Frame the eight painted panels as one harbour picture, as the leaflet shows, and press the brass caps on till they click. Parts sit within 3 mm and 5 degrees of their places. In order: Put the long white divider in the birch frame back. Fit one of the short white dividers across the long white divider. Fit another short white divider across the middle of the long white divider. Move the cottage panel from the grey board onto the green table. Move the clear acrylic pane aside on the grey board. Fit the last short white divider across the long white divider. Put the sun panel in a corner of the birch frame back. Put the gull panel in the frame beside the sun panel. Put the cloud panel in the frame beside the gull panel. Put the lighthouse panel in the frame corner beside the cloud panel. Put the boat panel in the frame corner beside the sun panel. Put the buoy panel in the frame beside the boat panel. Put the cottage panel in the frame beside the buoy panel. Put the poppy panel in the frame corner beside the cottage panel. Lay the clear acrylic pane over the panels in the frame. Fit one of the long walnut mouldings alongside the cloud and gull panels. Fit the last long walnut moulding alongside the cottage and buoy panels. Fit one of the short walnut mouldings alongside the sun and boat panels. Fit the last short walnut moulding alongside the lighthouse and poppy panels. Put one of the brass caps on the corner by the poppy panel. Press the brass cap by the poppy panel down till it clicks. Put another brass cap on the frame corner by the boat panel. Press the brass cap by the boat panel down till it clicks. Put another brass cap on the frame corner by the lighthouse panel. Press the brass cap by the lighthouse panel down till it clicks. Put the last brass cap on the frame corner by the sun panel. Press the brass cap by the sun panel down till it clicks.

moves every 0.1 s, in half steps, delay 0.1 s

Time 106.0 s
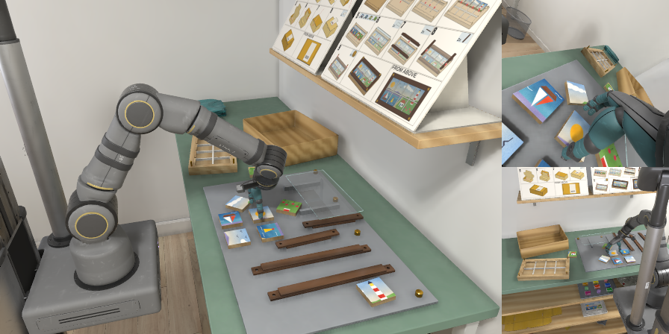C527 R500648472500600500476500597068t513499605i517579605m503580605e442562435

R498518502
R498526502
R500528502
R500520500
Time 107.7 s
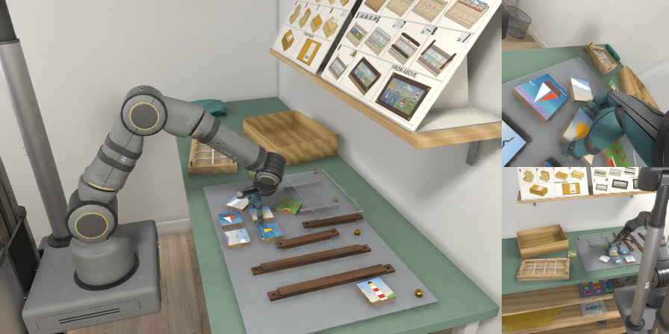C527 R499653473500600500476500597055t513503605i518571605m503571605e444564435

Ri500490499m501494499
hold
hold
Rt501514500m500495500
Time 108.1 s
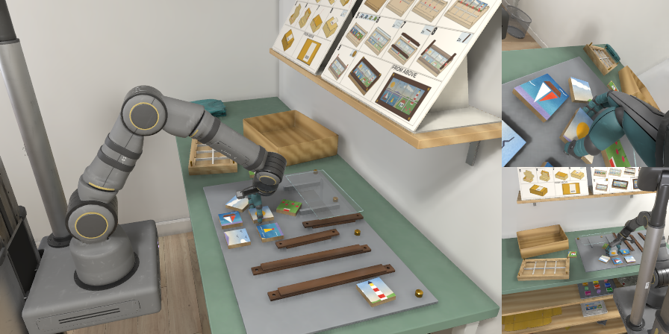C527 R499653473500600500476500597053t513505604i518570605m504571605e444564435

hold
hold
R502488500
R502472500
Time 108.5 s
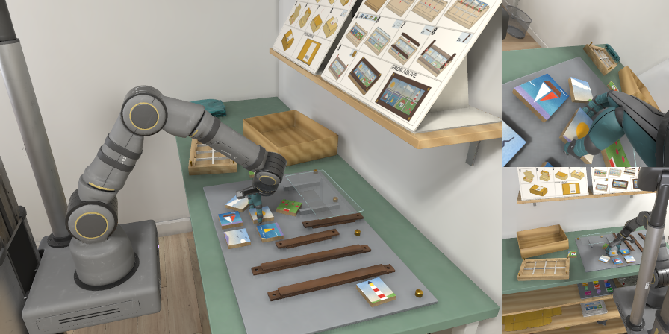C527 R499653473500600500476500597053t513504605i518570605m504571605e444564435

R501444504
R499422508500502502500
R501424516503522504500
R502442522503544506500
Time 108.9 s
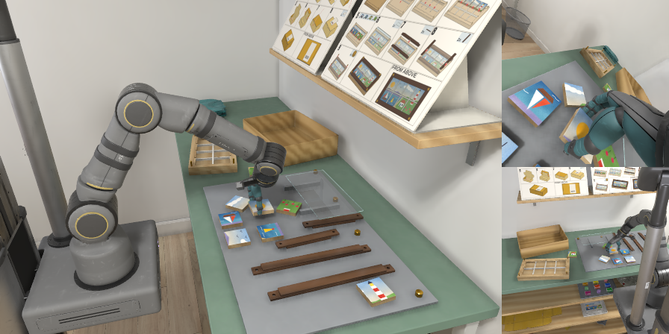C527 R499645474500600500476500597053t513504605i518570605m504571605e442562435

R503464528505570507500
R502478532508586509500
R502488536508596511500
R501494538508600511500
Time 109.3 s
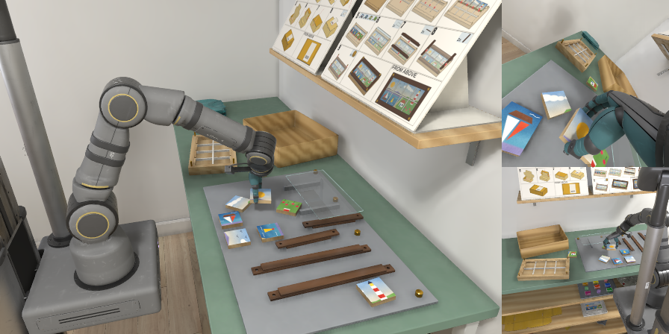C527 R500639478497600503509497600053t513504605i518570605m504571605e435558434

R501496542508600513500
R501498542510600510500
R501500542508600511500
R499500543508600511500
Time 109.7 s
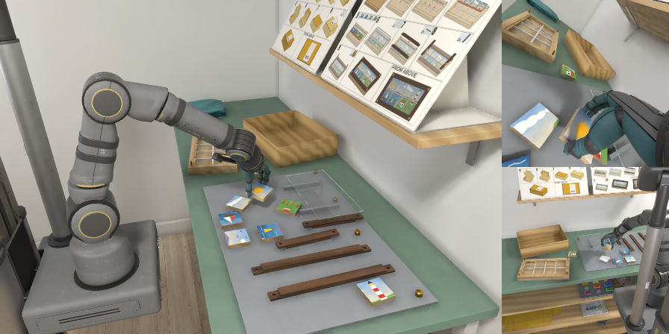C527 R500639484494599509557496582053t513504605i518570605m504571605e427556433

R501500540508594511500
R501496540510586508500
R501496538509580507500e474502535
R502496536509574507500
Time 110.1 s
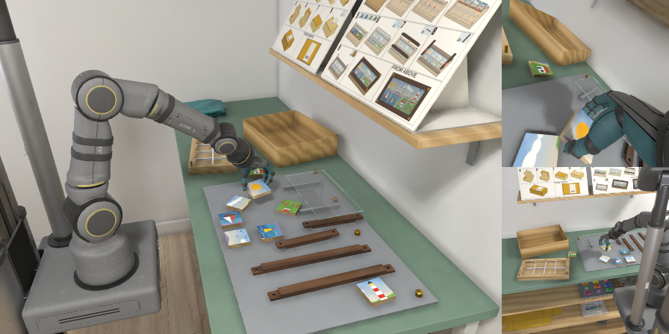C527 R500639490494599515589499546053t513504605i518570605m504571605e422555434

R502496532507568505500
R502494526507554503500
R503494518504538501500
R504496510502522500500
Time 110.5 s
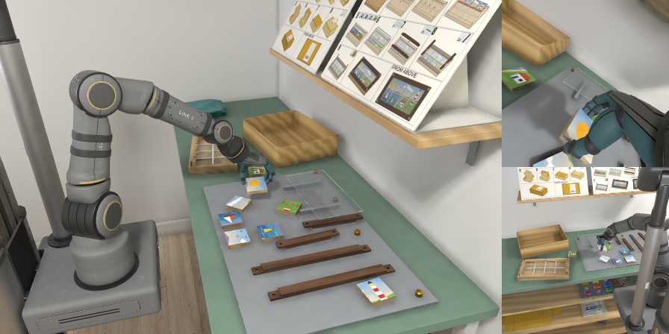C527 R500639495497598520599500515053t513504605i518570605m504571605e419555441

hold
hold
hold
hold
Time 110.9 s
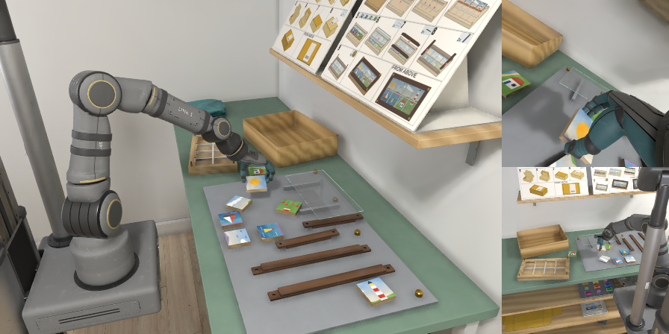C527 R500639496498598521600500508053t513504605i518570605m504571605e418556443

hold
B500501500
B500506500
B499515500
B498526500
B498535500
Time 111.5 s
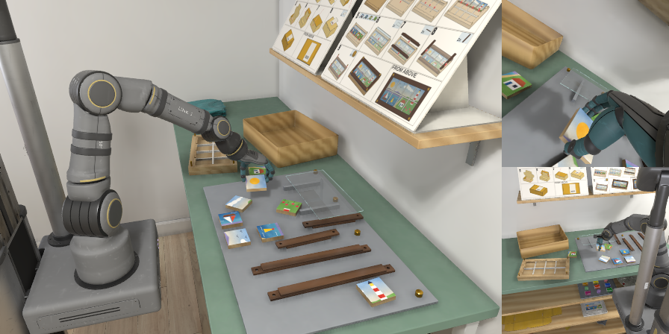C527 R499639498498598521600500508053t513504605i518570605m504571605e417556445

B497543500
B497551500
B496558500
B496564500
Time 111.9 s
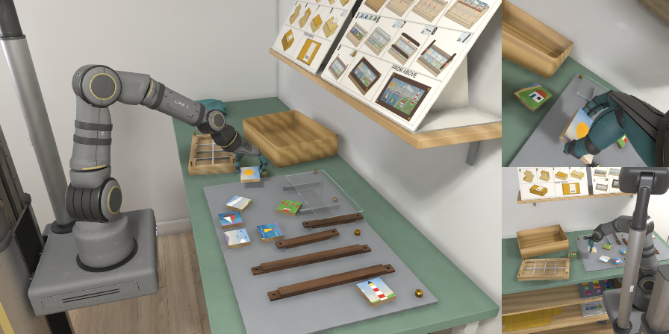C527 R495639514498598521600500508053t513504605i518570605m504571605e412556461

B496568500
B496572499
Rt502515499m499495499 B495575499
B495576500
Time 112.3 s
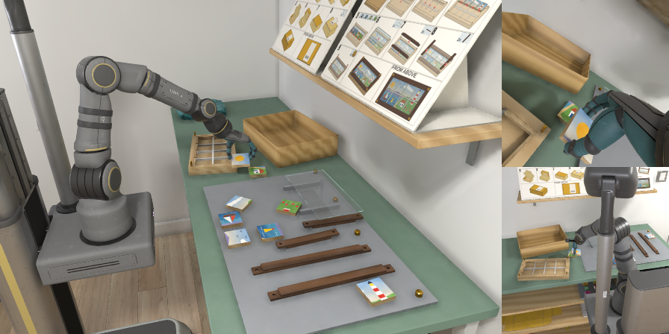C527 R487639540498598521600500508053t513504605i518570605m504571605e405556487

B495575500
B495574500
B495571500
B496567500
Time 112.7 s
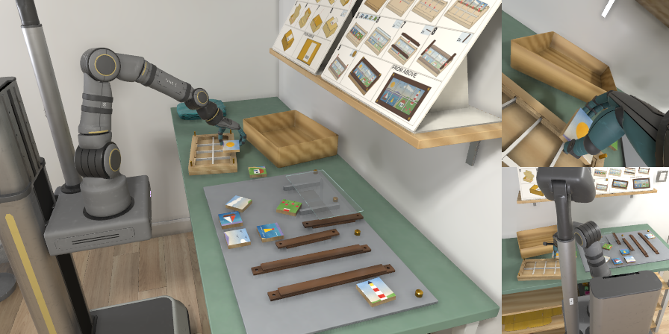C527 R478639569498598521600500508053t514505605i518570605m503570605e396556516

B496562500
Rt500514499 B497556500
B497549500
B498540500
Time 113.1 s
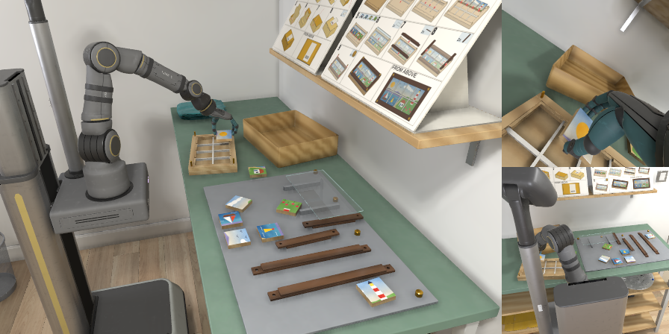C527 R470639593498598520600500508053t514505605i518570605m503570605e388556540

B498532500
B498522500
Rt499515500 B499513500
hold
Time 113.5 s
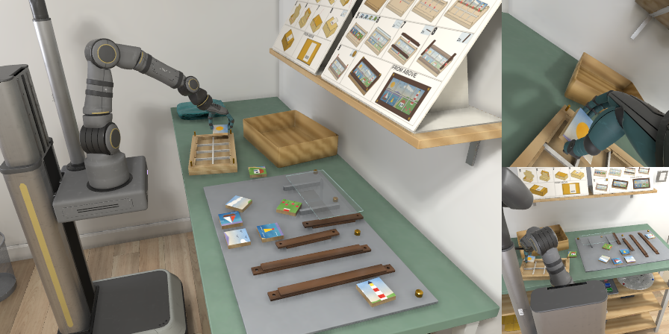C527 R466639607498598520600500508053t514504604i518570605m503570605e384556553

hold
hold
hold
hold
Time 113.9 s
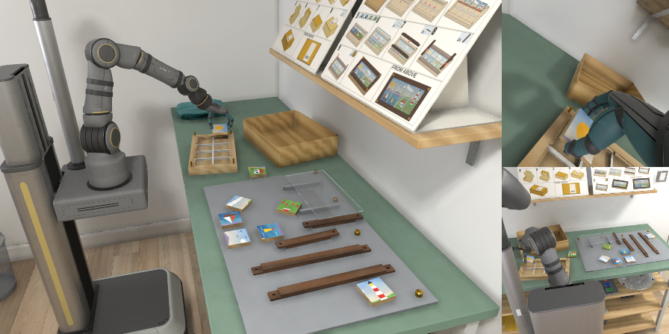C527 R466639607498598521600500508053t513504605i518570605m503571605e384556554

hold
R502510498
R501520496500498500500
R501530496
R501532496
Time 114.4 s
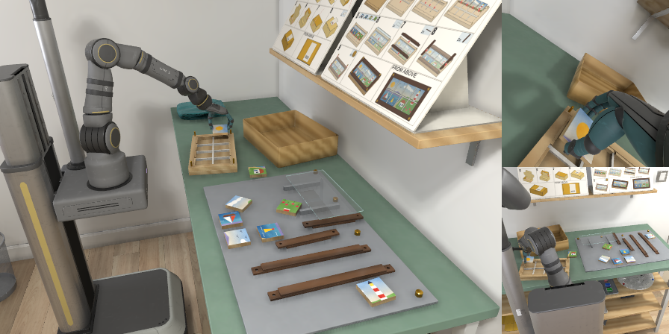C527 R466640608498598521600500508053t513504605i518570605m503571605e384556555

R502524498
hold
hold
hold
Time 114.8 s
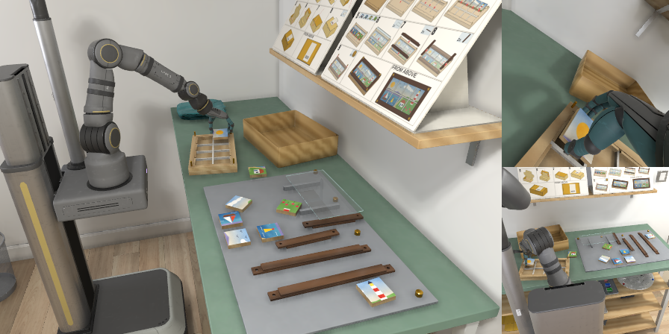C527 R466644607498598520600500509053t513504605i518570605m503571605e385557557

hold
R500506498
R500514498502500500500
R500516498
R502514498
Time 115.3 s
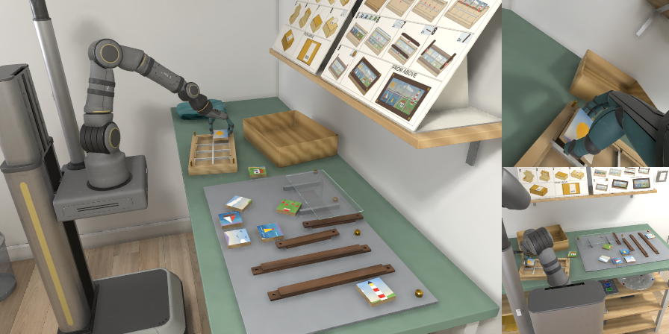C527 R466645607498598521600500509053t513504605i518570605m503571605e385557558

R504508499
R506506499
R506506499
R506506499
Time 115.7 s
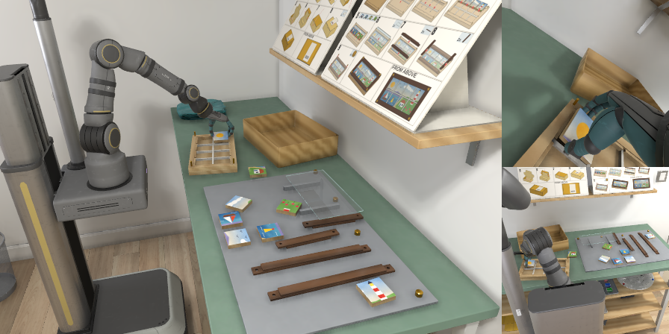C527 R466646607498598521600500509053t513504605i518570605m503571605e386557558

R503504495
R503502493t500511500i500493500m501497500
Rt500504500i500498500m500499500
Rt500499500i500501500m500501500
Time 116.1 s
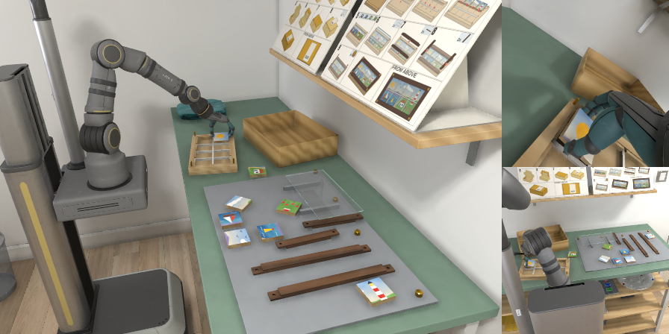C527 R467647607498598521600500509053t513504605i518570605m503570605e386557559

Ri500502500m500502500
Rt500499500i500502500m500503500
R502500498t500498500i500503500m500504500
Rt500498500m499504500
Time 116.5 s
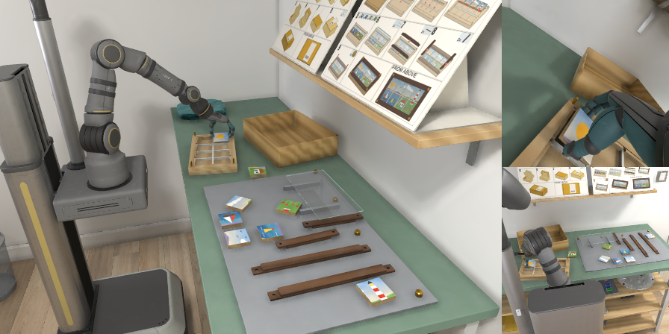C527 R467647606498598521600500509057t513502605i518572605m503571605e386557559

Ri500502500m499505500
Rt500499500i500502500m499505500
R500498498i500505500m500508500
R500496498m501508500
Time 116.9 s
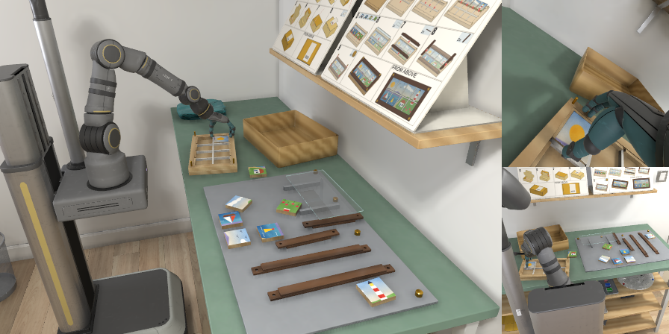C527 R467647606498598521600500509063t513500605i518575605m502575605e386557559

hold
R502496500m501500500
Rm500497500
hold
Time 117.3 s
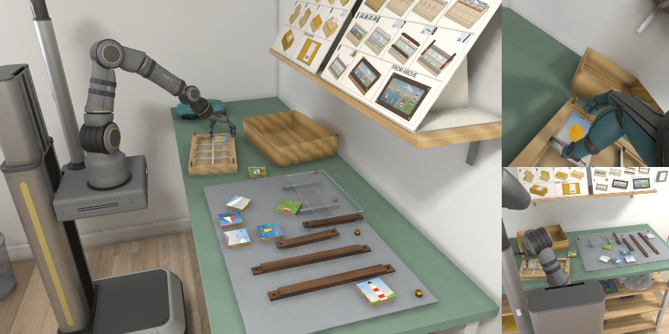C527 R467647606498598521600500509069t513499605i518579605m503582605e386557558

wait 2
R500486498
R501472494i500501500
R508456476498506500500
R520448450498512502500
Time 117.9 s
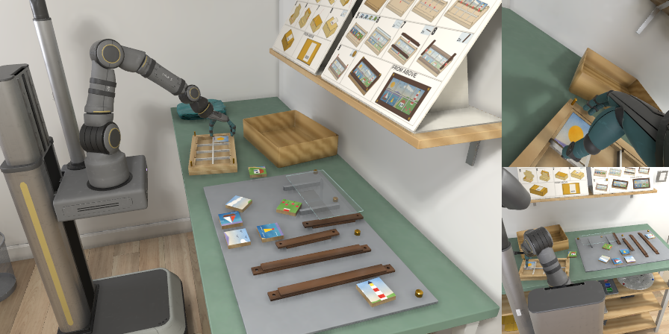C527 R467645606498598521600500509067t513499605i518579605m503580605e386557557

R535458409496524503500
R550472369496532503500
R560488341494540503500
R565496326495542505500
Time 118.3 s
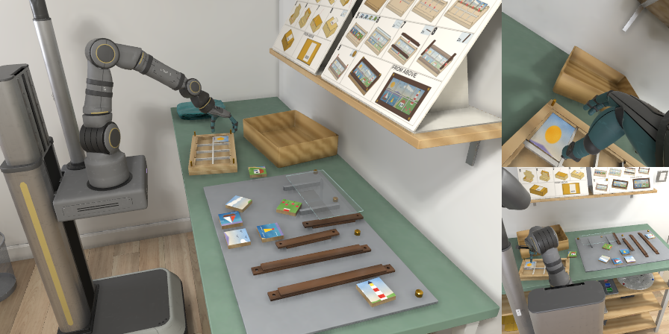C527 R471639596499598520600501500068t513499605i518580605m503580605e385555551

R569500322493544505500
R568500320493544505500
R566500318493546505500
R564500316492546503500
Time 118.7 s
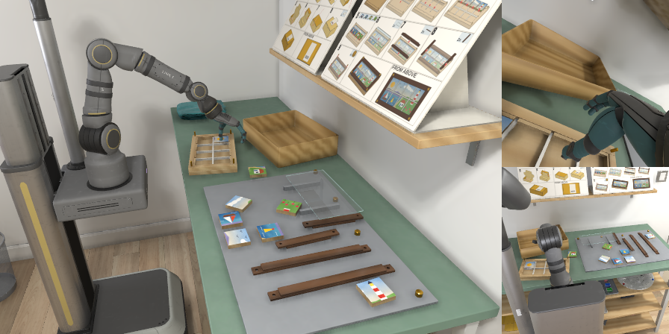C527 R480639570501598517598503478068t513499605i518580605m503580605e387555548

R557500315492546503500
R551500313492546503500
R542500312492546503500
R534500309493548505500
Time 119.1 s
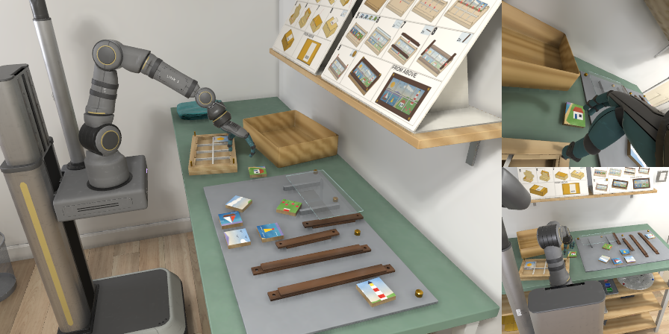C527 R489638543503599514590504456068t513499605i518580605m503580605e393556549

R524500309493548505500
R516500309493550505500
R507500308492550503500
R499500307492550503500
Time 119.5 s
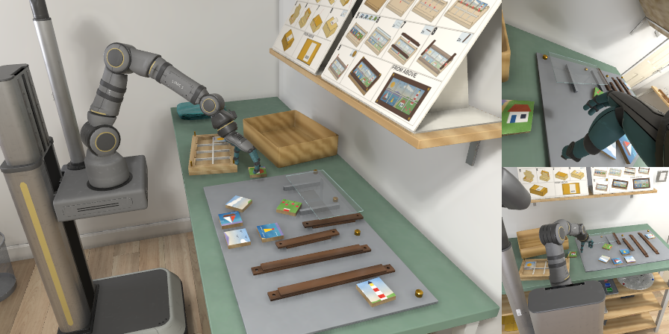C527 R493639515503599510576504435068t513499605i518580605m503580605e402559548

R491500307492550503500
R485500308492550503500
R481500308493550505500
R479500311493550505500
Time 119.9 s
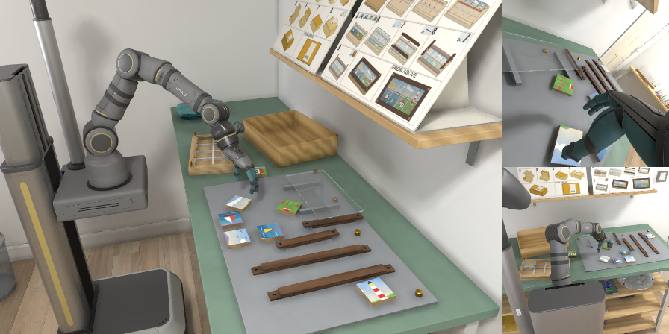C527 R492639486502600506557503418068t513499605i518580605m503580605e412564544

R479502319493548505500
R481506335492544503500
R486526371494534503500
R489546411494524501500
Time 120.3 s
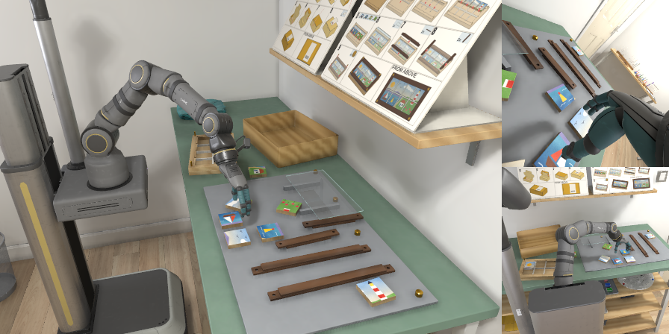C527 R488639458500600502535502406068t513499605i518580605m503580605e422573534

R493556450
R496552476
R499536492
hold
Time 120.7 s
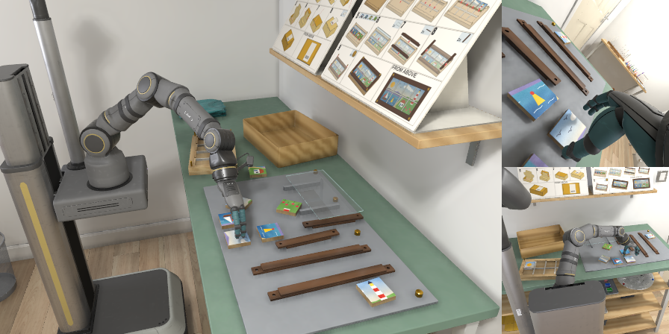C527 R487646447500600500525500403068t513499605i518580605m503580605e427580529

hold
hold
hold
hold
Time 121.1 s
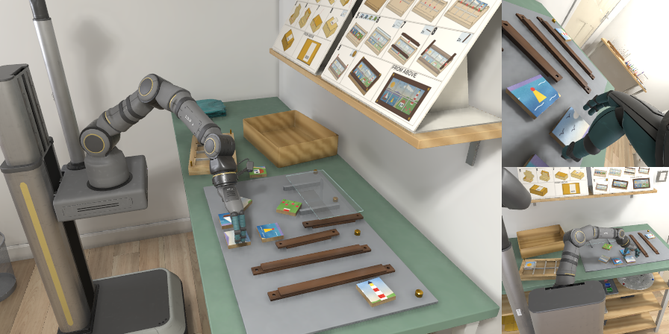C527 R487648447500600500525500403068t513499605i518580605m503580605e428580529

R500508498
R500516498502500500500
R500526498
R500528498
hold
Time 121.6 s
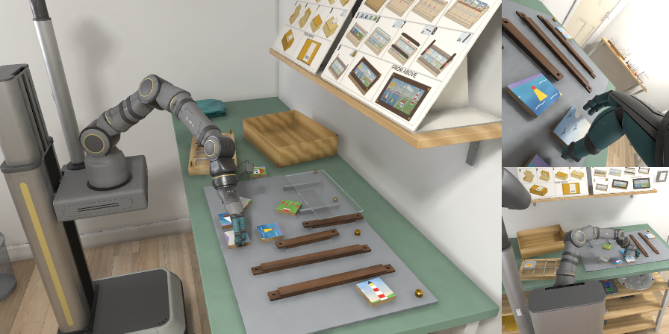C527 R487650447500600500525500403068t513499605i518580605m503580605e428581528

R498512500
hold
Rt500502500i500497500m500497500
Rt500504500i500495500m500495500
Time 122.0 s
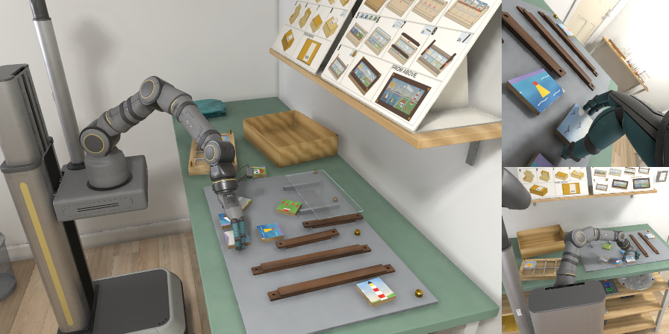C527 R487653447500600501525501403068t513499605i518580605m503580605e429582528

Rt500504500i500495500m500495500
Rt500504500i500495500m500495500
Rt500504500i500495500m500495500
Rt500504500i500495500m500495500
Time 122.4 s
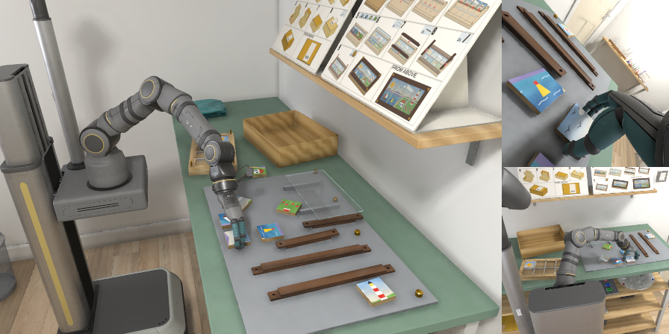C527 R486653447500600501525501403058t513503605i518574605m503574605e429582528

Rt499500500i500499500m501500500
Rt500506500i500497500m500499500
Rt500512500i500494500m500498500
Rt501515500i499491500m500496500
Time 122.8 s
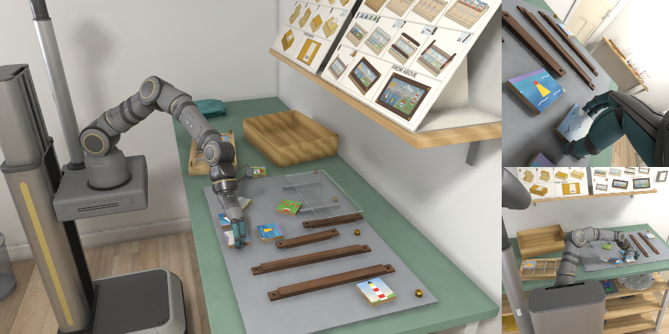C527 R487653447500600501525501403056t513504605i518572605m504572605e429582528

hold
Rt501514499i499490499m500494499
hold
hold
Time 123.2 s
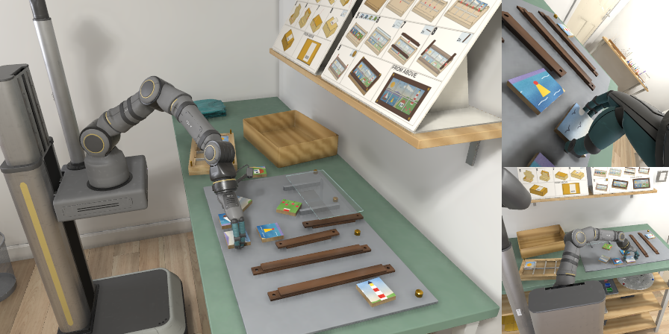C527 R487653447500600501525501403053t513506605i517571605m503572605e429582528

hold
R502488500e501502506
R500472500
R501444504
R498422514
R492422548500502500500
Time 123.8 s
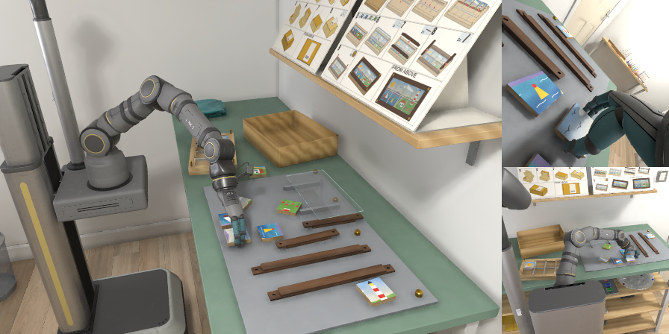C527 R487650447500600501525501403053t513505605i517571605m503571605e428581529

R487436590
R480460631502506502500
R475478661
R472492677504506501500
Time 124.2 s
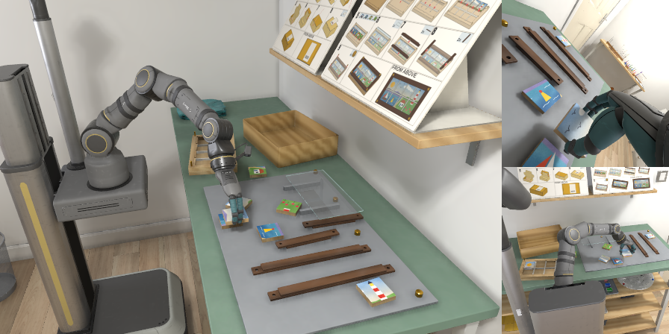C527 R485639457500600500524500403053t513505605i517571605m503571605e424575537

R471498686504506501500
R470500688504508501500
R470500688504508501500
R470500688504508501500
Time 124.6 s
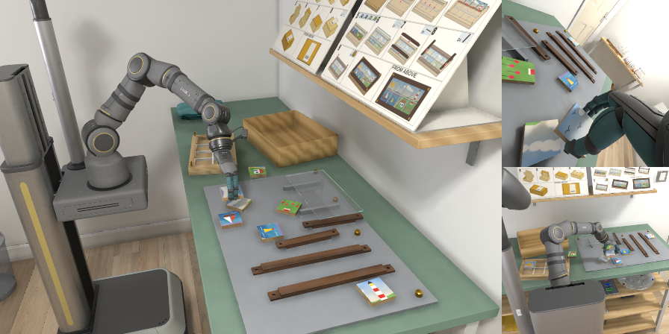C527 R482638483500600502521502402053t513505605i517571605m503571605e414569554

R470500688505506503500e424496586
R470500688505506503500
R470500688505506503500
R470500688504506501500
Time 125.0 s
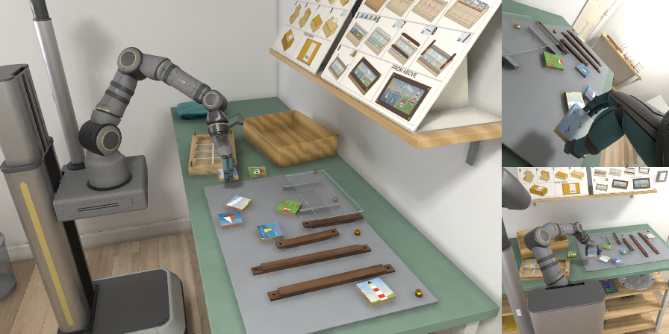C527 R478638511500600504518504402053t513505605i517571605m503571605e403567567

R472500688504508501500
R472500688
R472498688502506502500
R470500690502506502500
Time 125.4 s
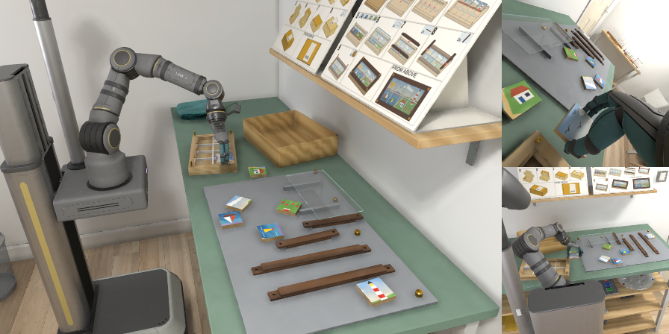C527 R474638539500600506514506401053t513505605i517571605m503571605e393569576

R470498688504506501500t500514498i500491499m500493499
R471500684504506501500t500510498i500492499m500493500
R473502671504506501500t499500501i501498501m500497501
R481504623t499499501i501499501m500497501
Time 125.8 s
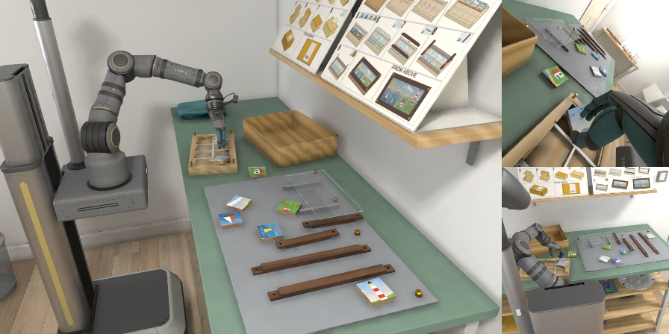C527 R470638567500600507511507401026t514523603i517559604m503563604e388573583

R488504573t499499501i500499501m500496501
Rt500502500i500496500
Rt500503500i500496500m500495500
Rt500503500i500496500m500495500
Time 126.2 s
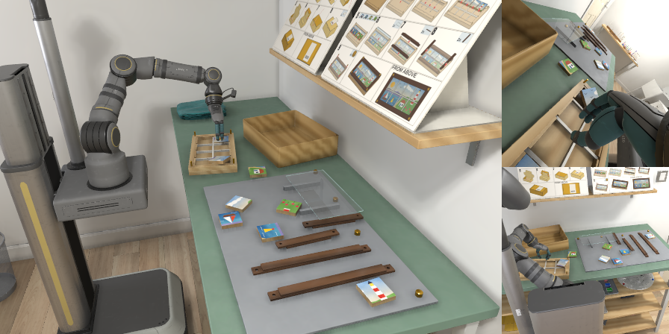C527 R468639582500600508509508401023t513522604i518557605m503559605e387577586

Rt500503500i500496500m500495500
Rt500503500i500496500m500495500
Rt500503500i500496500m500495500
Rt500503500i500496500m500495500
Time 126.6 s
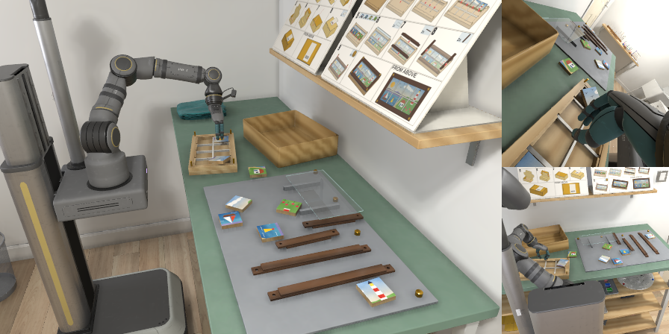C527 R468639583500600508509508401014t513525604i518552605m503553605e387577586

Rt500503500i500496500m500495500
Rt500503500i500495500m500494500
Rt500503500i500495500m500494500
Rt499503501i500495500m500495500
